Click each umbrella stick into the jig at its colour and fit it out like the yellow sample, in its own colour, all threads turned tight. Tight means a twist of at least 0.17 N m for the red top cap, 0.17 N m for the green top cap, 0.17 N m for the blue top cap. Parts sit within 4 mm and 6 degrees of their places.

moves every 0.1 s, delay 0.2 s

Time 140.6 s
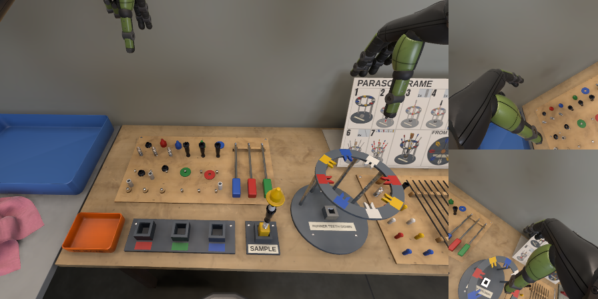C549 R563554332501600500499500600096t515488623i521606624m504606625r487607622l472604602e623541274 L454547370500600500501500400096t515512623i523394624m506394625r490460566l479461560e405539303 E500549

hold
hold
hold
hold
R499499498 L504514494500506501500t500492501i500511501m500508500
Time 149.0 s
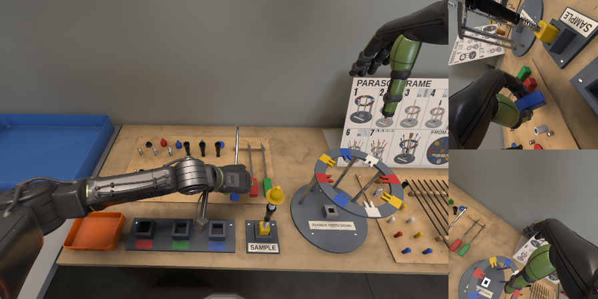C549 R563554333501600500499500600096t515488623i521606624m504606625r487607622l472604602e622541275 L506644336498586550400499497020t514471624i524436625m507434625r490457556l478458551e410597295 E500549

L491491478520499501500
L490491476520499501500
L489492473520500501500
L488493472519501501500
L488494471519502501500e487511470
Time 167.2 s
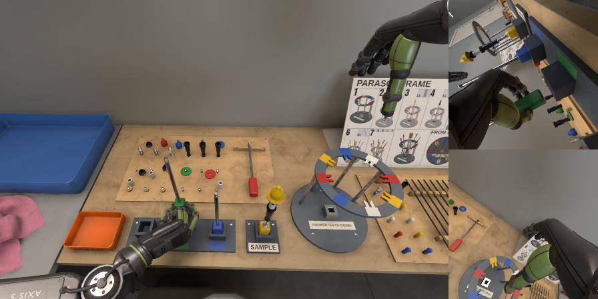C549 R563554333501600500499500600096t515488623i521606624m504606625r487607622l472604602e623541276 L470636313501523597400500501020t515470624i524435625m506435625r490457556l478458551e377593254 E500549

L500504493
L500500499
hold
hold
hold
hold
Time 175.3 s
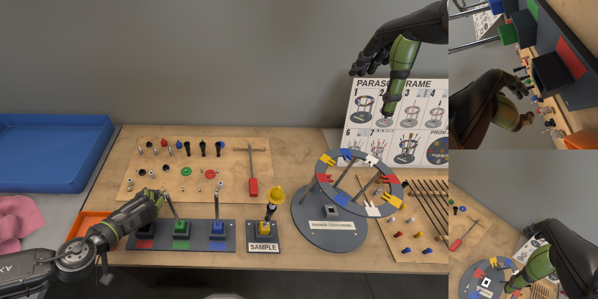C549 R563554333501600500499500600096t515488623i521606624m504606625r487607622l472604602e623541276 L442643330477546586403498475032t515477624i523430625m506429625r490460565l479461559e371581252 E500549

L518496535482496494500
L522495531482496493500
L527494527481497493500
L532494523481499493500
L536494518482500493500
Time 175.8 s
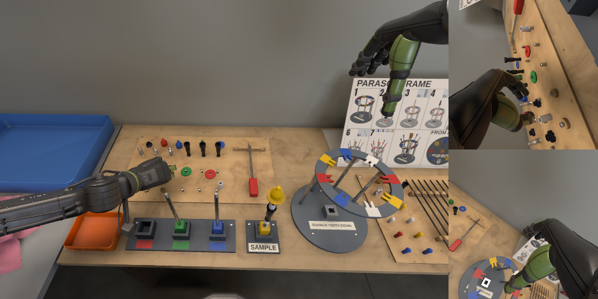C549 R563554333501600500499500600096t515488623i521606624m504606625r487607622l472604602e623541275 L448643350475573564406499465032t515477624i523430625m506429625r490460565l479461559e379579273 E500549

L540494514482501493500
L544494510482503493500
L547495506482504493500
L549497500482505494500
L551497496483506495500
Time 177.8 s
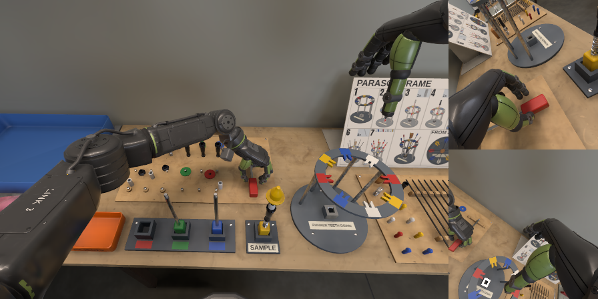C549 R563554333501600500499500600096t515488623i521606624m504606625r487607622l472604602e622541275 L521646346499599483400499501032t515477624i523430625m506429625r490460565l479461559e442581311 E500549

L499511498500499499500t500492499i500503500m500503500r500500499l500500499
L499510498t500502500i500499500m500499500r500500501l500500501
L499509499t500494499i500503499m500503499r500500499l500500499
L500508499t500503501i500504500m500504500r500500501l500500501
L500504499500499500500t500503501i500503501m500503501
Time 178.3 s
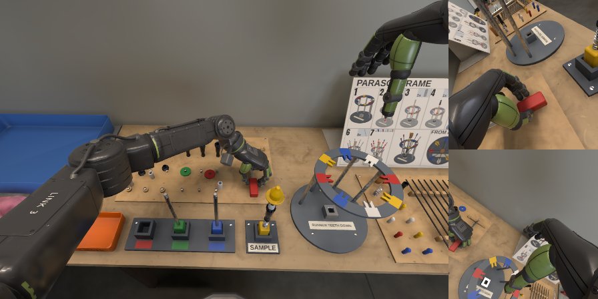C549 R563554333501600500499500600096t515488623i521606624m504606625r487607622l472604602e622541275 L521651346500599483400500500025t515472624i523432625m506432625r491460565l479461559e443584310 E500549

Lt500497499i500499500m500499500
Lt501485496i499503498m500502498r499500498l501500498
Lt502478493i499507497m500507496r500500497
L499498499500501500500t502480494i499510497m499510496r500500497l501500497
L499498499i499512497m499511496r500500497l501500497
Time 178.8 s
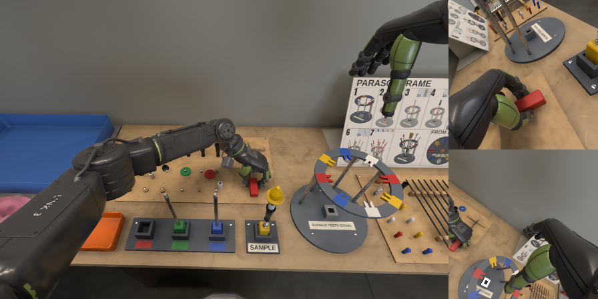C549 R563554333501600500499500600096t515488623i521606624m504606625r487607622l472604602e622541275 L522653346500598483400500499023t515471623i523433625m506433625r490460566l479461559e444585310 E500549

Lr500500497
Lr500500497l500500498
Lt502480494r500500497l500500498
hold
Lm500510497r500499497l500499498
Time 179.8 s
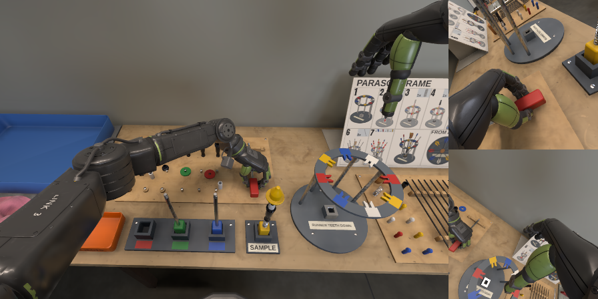C549 R563554333501600500499500600096t515488623i521606624m504606625r487607622l472604602e622541275 L522653346500598483400500500020t515470624i523434625m506434625r490459557l478459552e444585310 E500549

L498487499r500499499l500499499e497490504
L497476500501499500500
L490477504506497500500
L481486507511496500500
L469487512515494500500
L461487515516493501500
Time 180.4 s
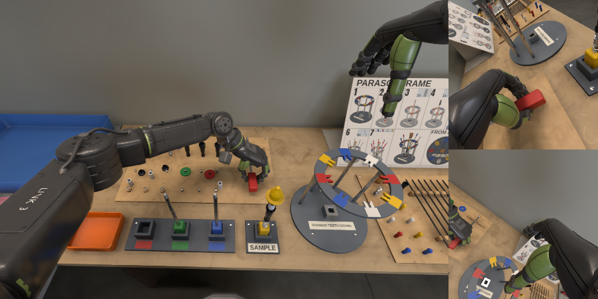C549 R563554333501600500499500600096t515488623i521606624m504606625r487607622l472604602e622541275 L519646347499599488400499497020t515470624i523434625m506434625r490458556l478458551e439580311 E500549

L456488517517492501500e457480494
L454490516517492502500
L453491515517492503500
L453492513517492503500
L452494510517493503500
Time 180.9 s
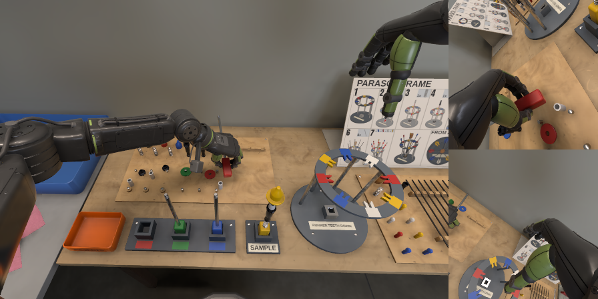C549 R563554333501600500499500600096t515488623i521606624m504606625r487607622l472604602e622541275 L497640357496598519401499483020t515470624i523434625m506434625r490458556l478458551e416571309 E500549

L451495507517493504500
L452497503517493505500
L454498499518494506500
L455499492518495506500
L458499485518497506500
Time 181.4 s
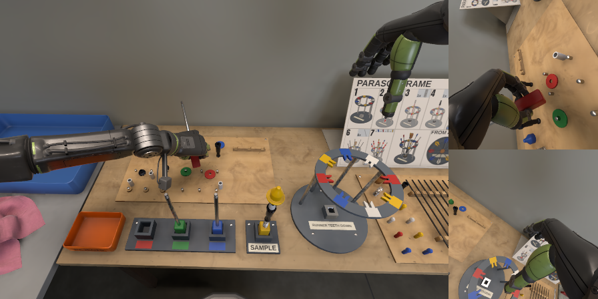C549 R563554333501600500499500600096t515488623i521606624m504606625r487607622l472604602e623541275 L471637362485587547405500470020t515470624i523434625m506434625r490458556l478458551e396570298 E500549

L461500477519499506500
L465500469519501507500
L471499461518503507500
L477498456518505506500
L483498451518507505500e481499453
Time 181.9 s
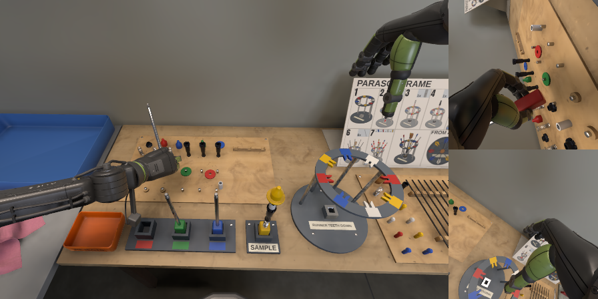C549 R563554333501600500499500600096t515488623i521606624m504606625r487607622l472604602e623541275 L450637352475564572405500468020t515470624i523434625m506434625r490458556l478458551e380579276 E500549

L488498450517508505500e484493458
L492498448516510504500e487489462
L495498449515511503500
L498500450514512503500
L501501452514513502500
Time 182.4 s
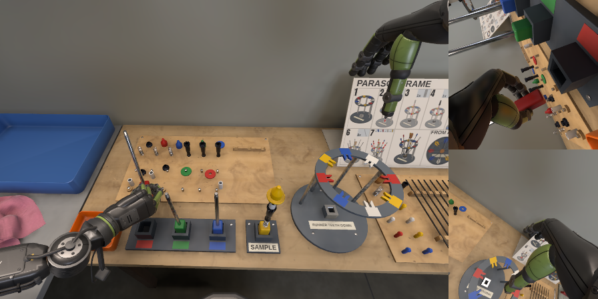C549 R563554333501600500499500600096t515488623i521606624m504606625r487607622l472604602e623541275 L443635326483538591402500482020t515470624i523434625m506434625r490458556l478458551e370577251 E500549

L502505463512512501500
L502509477509510500500
L502507490506506500500
L501503497
hold
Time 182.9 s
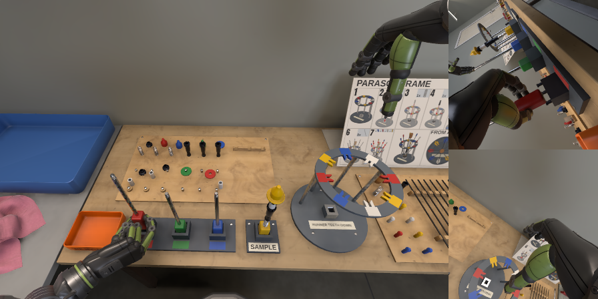C549 R563554333501600500499500600096t515488623i521606624m504606625r487607622l472604602e623541276 L444637307502519598400499502020t515470624i523434625m506434625r490458556l478458551e368573243 E500549

hold
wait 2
L501499500
hold
L501499500
hold
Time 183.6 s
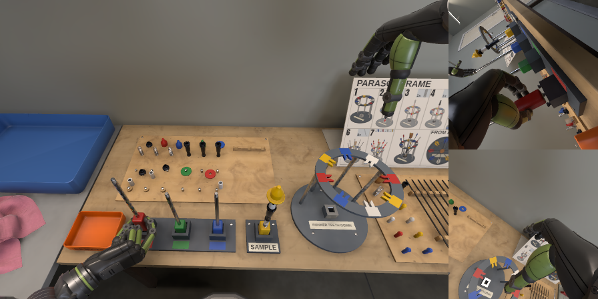C549 R563554333501600500499500600096t515488623i521606624m504606625r487607622l472604602e623541276 L445638307503517598400499503020t515470624i523434625m506434625r490458556l478458551e368574243 E500549

hold
L499501500501500500500
L498503500t503480493i499510497m499511495r500499500
L499505499
L500506499500500499500
L500506500
L500506500
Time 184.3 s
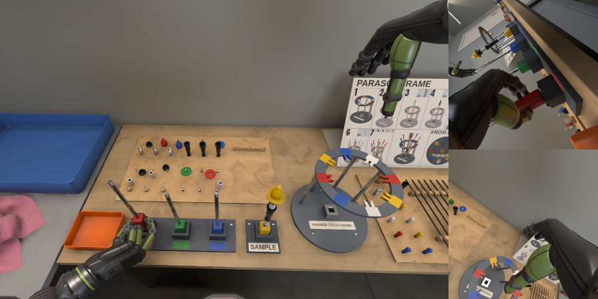C549 R563554333501600500499500600096t515488623i521606624m504606625r487607622l472604602e623541276 L444639307503516599400499503020t516470624i523434625m506435624r490457556l478458551e368575243 E500549

hold
L500502499
hold
hold
L501501499t501482494i499508498m500508497
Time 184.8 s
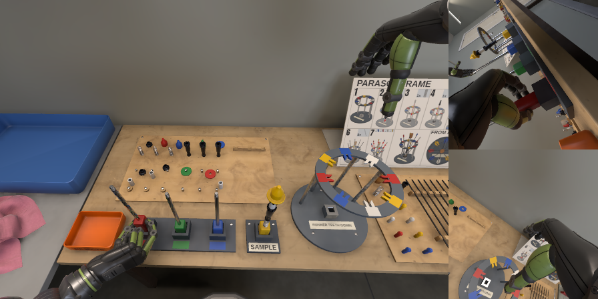C549 R563554333501600500499500600096t515488623i521606624m504606625r487607622l472604602e623541276 L444642307503516599400500503020t515470624i523435625m505435624r490457556l478458551e369577244 E500549

L501504499t501484495i499507499m500507498
L500505499t501485496i499506499
L500505500t502489497i499504499m500505498
Lt501496499i500502499m500502499
L499502500t502501500i500499500m500500499
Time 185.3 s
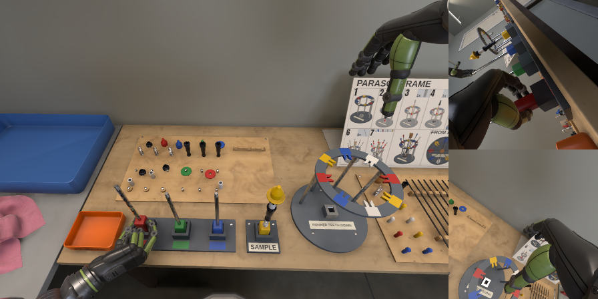C549 R563554333501600500499500600096t515488623i521606624m504606625r487607622l472604602e623541276 L444643307503516599400500503021t514470624i523435625m506434625r490457556l478458551e369578244 E500549

L499500500t502502500i501498500m500499500
L499499500
L500496500
L500493500i500501500
L501486500
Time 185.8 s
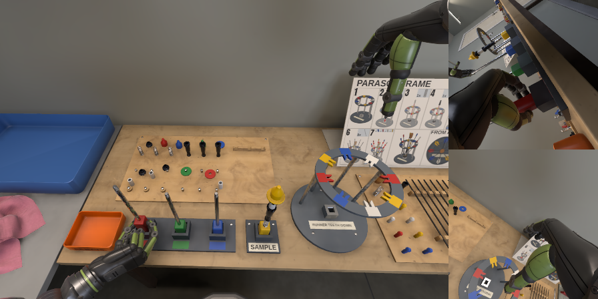C549 R563554333501600500499500600096t515488623i521606624m504606625r487607622l472604602e623541276 L444643307503517599400500503025t514473624i524433625m506433625r490457556l478458551e369578244 E500549

L502479500
L501475500
L501477501t501497501i500504501m501504501r500503510l501503509
L501486500
Lt500497500i500505500m500505500
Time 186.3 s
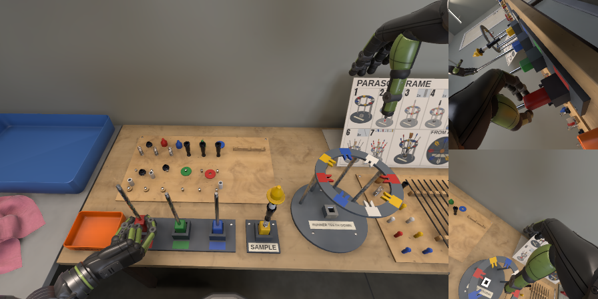C549 R563554333501600500499500600096t515488623i521606624m504606625r487607622l472604602e623541276 L445635307503517599400500503025t514473624i524433625m506432625r490457556l478458551e368573243 E500549

L500500500t500495500i500507500m500506500
L500501500t500495500i500507500m500506500
L500501500t500496500i500507500m500505500
L500502499t500495500i500507499m500506500
L500506498t500495500m500506500
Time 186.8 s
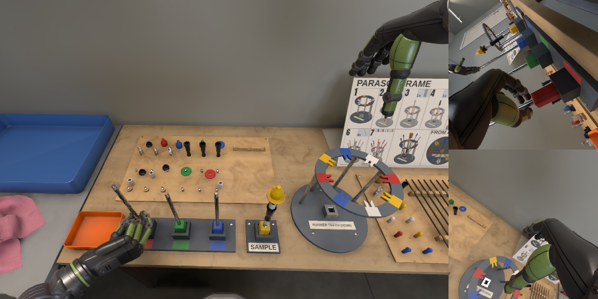C549 R563554333501600500499500600096t515488623i521606624m504606625r487607622l472604602e623541276 L445632308503516599400500503011t515467624i524442626m506441626r490460566l479461560e367571242 E500549

L499510498t501500500i500502499m500506500
L498513497t501494498i499504499m500501499
L496515497499500501500t502488496i499506498m500503497r500500498l500499498
L496515497t502482494i499508497m499504496r500500497l501500497
L495518497i499508497r500500497l501500497
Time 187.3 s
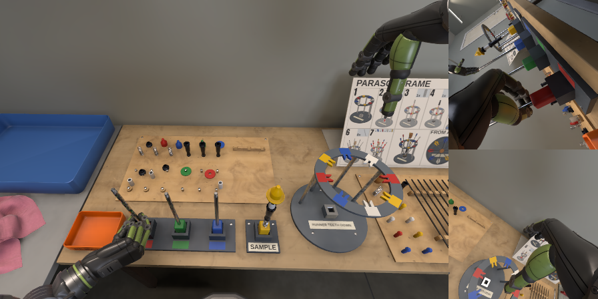C549 R563554333501600500499500600096t515488623i521606624m504606625r487607622l472604602e622541276 L445635308503515599400500503005t514467625i524446626m506447626r490460566l479461560e368573243 E500549

L494517497i499509497m499507497r500500497l501500497
Lr500500497
Lr500500497l500500498
Lr500500497l500500498
hold
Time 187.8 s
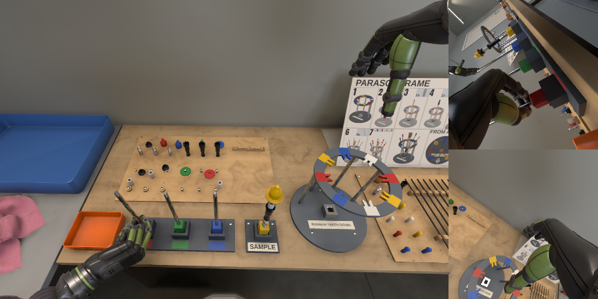C549 R563554333501600500499500600096t515488623i521606624m504606625r487607622l472604602e622541276 L444638308504514599400501503004t514465624i523446626m506446626r490460561l479461556e368576243 E500549

L498503497r500499497l500499498
L499499498
L500495499
L501492500r499499499l500499499
L501492500
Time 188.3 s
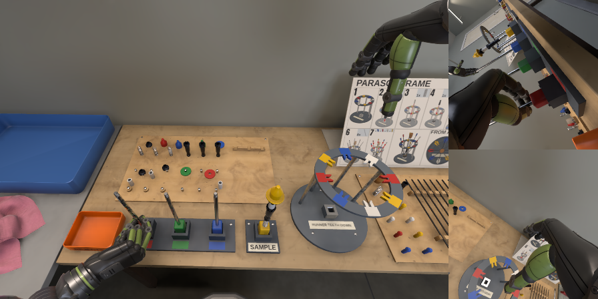C549 R563554333501600500499500600096t515488623i521606624m504606625r487607622l472604602e622541275 L444638307503515599400500503003t515465625i524446626m506446625r490459557l479460552e368575243 E500549

L501494499501499500500t499488496i498507497m500504497
Lt498496499i499503499m500501499r501500500
L501496499501501500500t498502500i500499500m500499500l500501501
L501497498500500500500t498504500i500497500m500497500
L500499498t499505500i500495500m500494501
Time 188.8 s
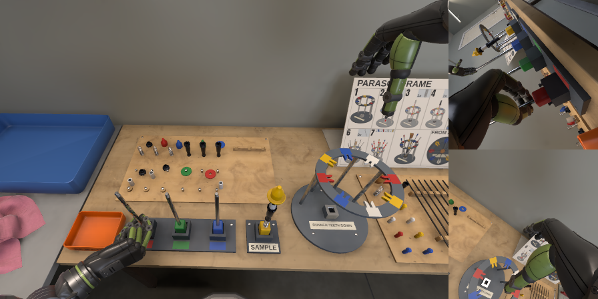C549 R563554333501600500499500600096t515488623i521606624m504606625r487607622l472604602e623541275 L445636308502516599400500502004t518465625i525446626m506446625r490459557l478459552e368574243 E500549

Lt499507499i499490499m500491500r499500503l500500502
L500500500500501500500t499503500i499493500r499501504l500500503
L500500500t499499500i499496500r500501507
Lm500499500r500501505
Lr500500504l501500502
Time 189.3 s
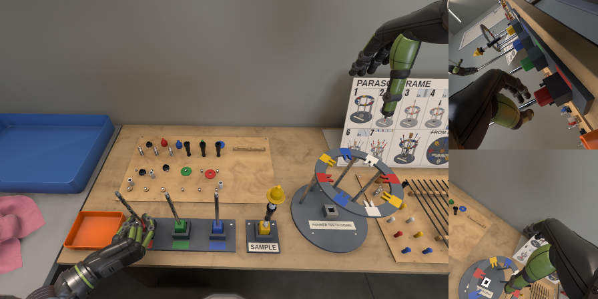C549 R563554333501600500499500600096t515488623i521606624m504606625r487607622l472604602e623541276 L445636308503516599400500503020t516472624i524437626m506438625r490459559l478460554e368574243 E500549

hold
L500498497t500504500i500496499m500496500r500500502
L499493487l500500502
L497488477499498500500t500504500
L488489479497494500500
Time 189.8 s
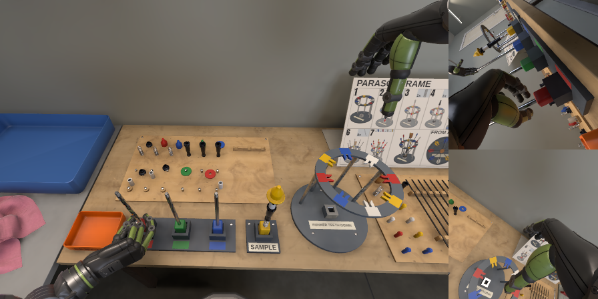C549 R563554333501600500499500600096t515488623i521606624m504606625r487607622l472604602e623541276 L445636307503516599400500503020t515470625i524435626m506436625r490460565l479460557e368573243 E500549

L479494488495491500500l500501501
L470503504493488500500
L464509518492485499500
L464512529491484499500
L467512536490485498500
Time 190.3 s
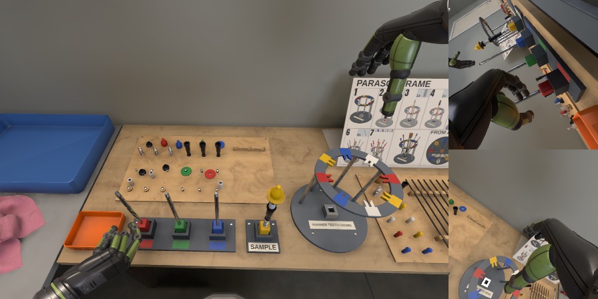C549 R563554333501600500499500600096t515488623i521606624m504606625r487607622l472604602e623541276 L436633301491523597400500491027t515474625i524432625m506433625r490460566l478461559e366565239 E500549

L473510540489485497500
L478507541489486496500
L484504542489487496500
L489502544488487495500
L495499544487488494500e505513521
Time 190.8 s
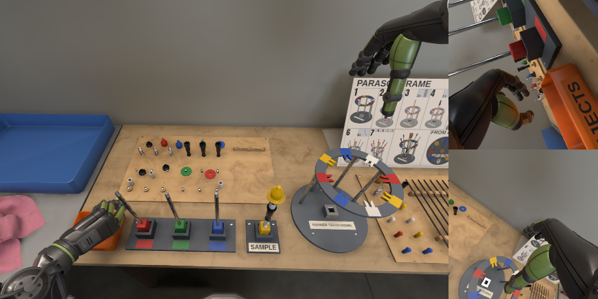C549 R563554333501600500499500600096t515488623i521606624m504606625r487607622l472604602e623541276 L418640320467542585407500463027t515474625i524432625m506433625r490460566l478461559e366565241 E500549

L501496544487489493500e505511526
L507493543486491491500
L513493540486493490500
L518490540485495490500
L522489537485497490500
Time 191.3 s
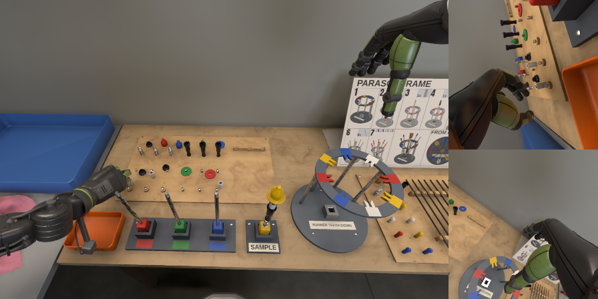C549 R563554333501600500499500600096t515488623i521606624m504606625r487607622l472604602e623541275 L416640343457563564417499445027t515474625i524432625m506433625r490460566l478461559e369571253 E500549

L525488534485499489500
L526490531485501489500
L527492529485503489500
L527493526485505490500
L526495523485506491500
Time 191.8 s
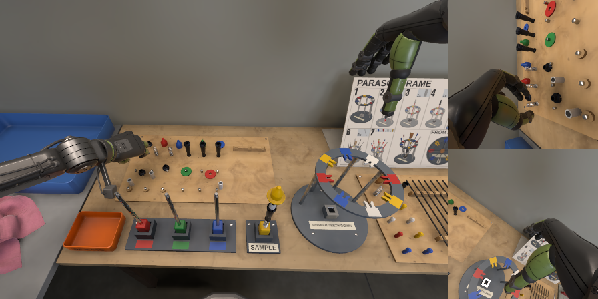C549 R563554333501600500499500600096t515488623i521606624m504606625r487607622l472604602e623541275 L428636362469585542419499441027t515474625i524432625m506433625r490460566l478461559e377571274 E500549

L525498521486507491500
L523502519486509492500
L521504518486510492500
L518508515487510493500
L515511513488510494500
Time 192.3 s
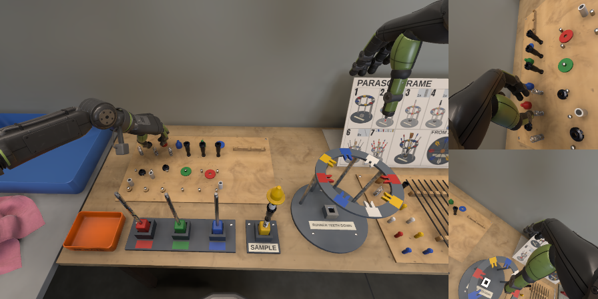C549 R563554333501600500499500600096t515488623i521606624m504606625r487607622l472604602e623541275 L442635375487597519412498452027t515474625i524432625m506433625r490460566l478461559e390570292 E500549

L509513508491508496500
L505514504494506497500
L500509500497503499500
L499502499
L499499499500500500500
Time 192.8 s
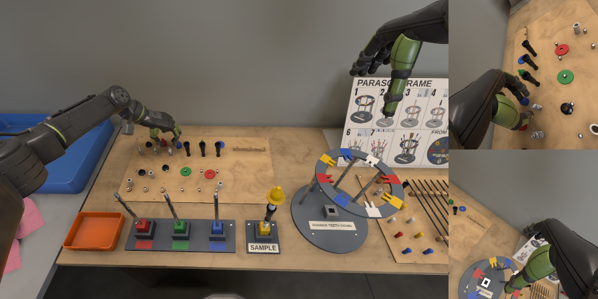C549 R563554332501600500499500600096t515488623i521606624m504606625r487607622l472604602e622541275 L449642380499600501406499467027t515474625i524432625m506433625r490460566l478461559e409577304 E500549

hold
hold
hold
hold
hold
L498498498
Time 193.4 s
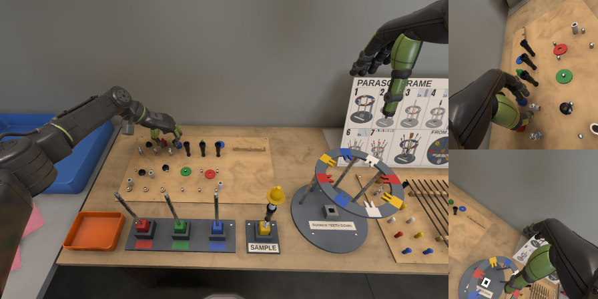C549 R563554333501600500499500600096t515488623i521606624m504606625r487607622l472604602e623541275 L449643380499600500405499468027t515474625i524432625m506433625r490460566l478461559e411577305 E500549

hold
hold
hold
L501505499t500496500i500504500m500504500
L501511499
L500514499t500499500i500501500m500501500
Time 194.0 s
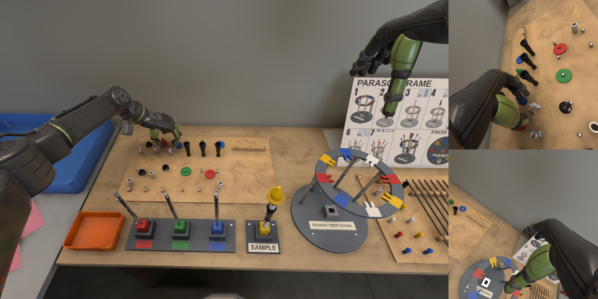C549 R563554333501600500499500600096t515488623i521606624m504606625r487607622l472604602e623541275 L449643380499600500405499467027t515474625i524432625m506433625r490460566l478461559e411577304 E500549

L500512499t500495499i499501500m500502499r500500499
L500508499t500495500i500504500m500505500r500499500
L500503499500499499500i500504500m500504500r500499500
Lt500496500i500504500m500504500r500500501
L500499498500499500500t500496500i500504500m500505500
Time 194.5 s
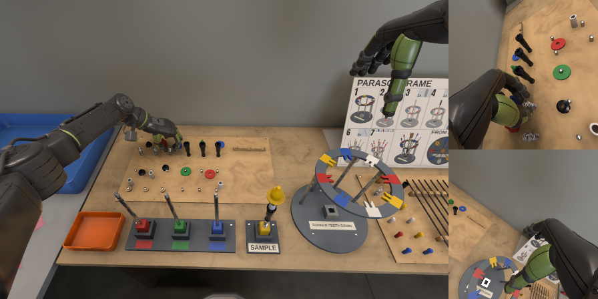C549 R563554333501600500499500600096t515488623i521606624m504606625r487607622l472604602e623541275 L449649380499600500405499468016t515468624i523436625m506437625r490460566l478461559e414580305 E500549

Lt500495500i500504500
L499499499500501500500t500499500i500505500m500504500
Lt500501500i500499500m500505500
Lm500505500
Lt500496499i500502500m500500499r500500499
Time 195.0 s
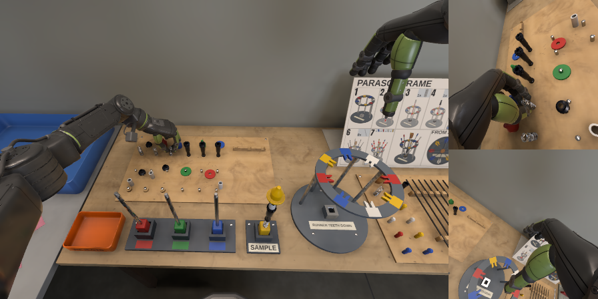C549 R563554333501600500499500600096t515488623i521606624m504606625r487607622l472604602e623541275 L449649380500600499406500467006t515464625i524441626m506444625r490460567l478461559e414581305 E500549

Lt501490497i499505499m500500499r500500498l501500499
L500498498t501492498m500500499r500500497l501500497
Lr500500497
Li499506498m500502499r500500497l500500497
Lt501493498m500503499r500500497
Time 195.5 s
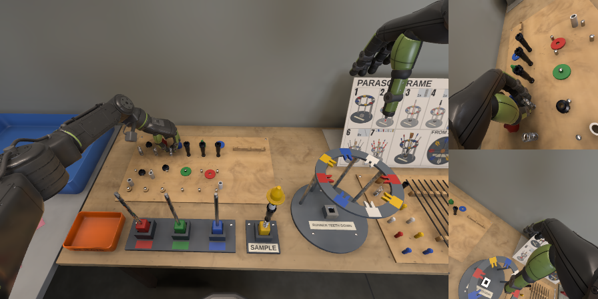C549 R563554333501600500499500600096t515488623i521606624m504606625r487607622l472604602e623541275 L449649380500600499406500467004t514463624i524441626m506446625r490460565l479461558e414581305 E500549

Lt502492498r500500497l500499498
Li499506498r500500497l501499498
Lt502491497i498507498r500500497l501499498
L500497499r500499497l500499498
L500488499
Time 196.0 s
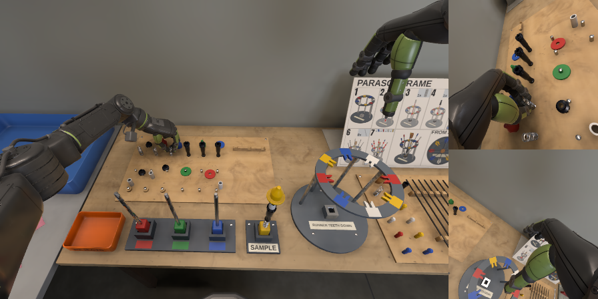C549 R563554333501600500499500600096t515488623i521606624m504606625r487607622l472604602e623541275 L449649380500600499406500467003t514463624i524442626m506448624r490460560l479460554e414581305 E500549

L501479497i499508497l500499499e489487499
L505476490500502500500r499499499l500499499
L511476482500504500500i498509497m500501499
L518473475500506500500
L522470469500506500500t503491497r500499499
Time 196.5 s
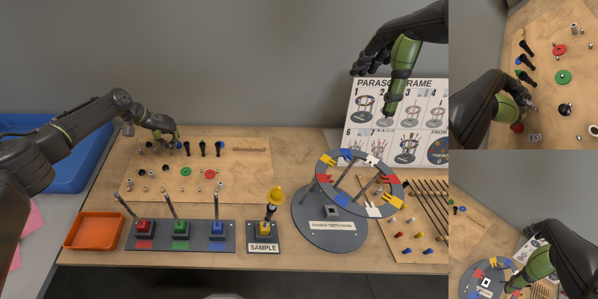C549 R563554332501600500499500600096t515488623i521606624m504606625r487607622l472604602e623541275 L450642379500600499405500468002t514462624i525442626m506448624r490459557l479459552e409576304 E500549

L524469466499505500500t503490497
L523470465499505500500t503489497i498509497r500499499
L523470465500505499500e487485494
L523471465500504499500e489483495
L523470464500504500500
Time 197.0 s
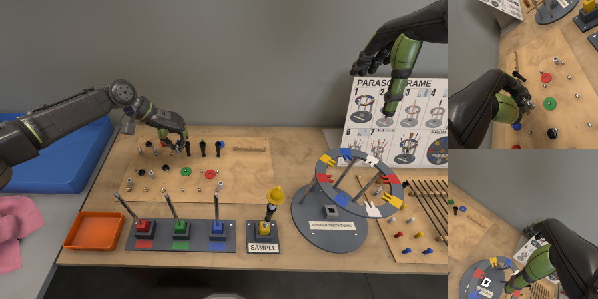C549 R563554333501600500499500600096t515488623i521606624m504606625r487607622l472604602e623541275 L462627363500600499402499478002t515462624i524441626m506448624r490458556l478458551e398570299 E500549

L521470463500504500500
L520469464500504500500
L521468465500505500500
L521468465500505500500
L522469464500506500500
